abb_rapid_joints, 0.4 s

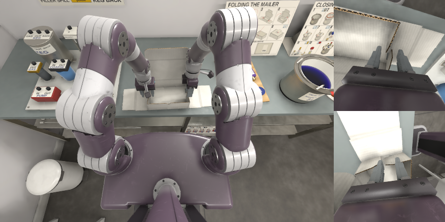R joints -10 42 2 108 2 38 -84, 410 -122 74, -19 -2 -98, -98 -5 19, 33. L joints -13 26 30 100 1 23 15, 410 107 56, 0 -1 -100, -6 100 -1, 45. Torso joints 689. Base. Head 0 66. Camera -1 1 741, 41 0 -91, 0 -100 0
T_ROB_R: MoveAbsJ [-10.0,42.4,2.4,107.8,1.7,38.5,-84.4], vmax, fine, tool0;
T_ROB_R: g_MoveTo 33.2;
T_ROB_L: MoveAbsJ [-13.0,25.9,30.5,100.3,1.2,23.4,15.3], vmax, fine, tool0;
T_ROB_L: g_MoveTo 44.6;
Set_torso [688.8];
Set_base [0.0,0.0,0.0];
Set_head [-0.1,66.0];

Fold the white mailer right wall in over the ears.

T_ROB_R: MoveAbsJ [-9.9,43.2,2.7,107.4,1.8,37.6,-84.7], vmax, fine, tool0;
T_ROB_R: g_MoveTo 35.3;
T_ROB_L: MoveAbsJ [-12.9,31.3,32.8,97.5,0.6,18.2,15.5], vmax, fine, tool0;
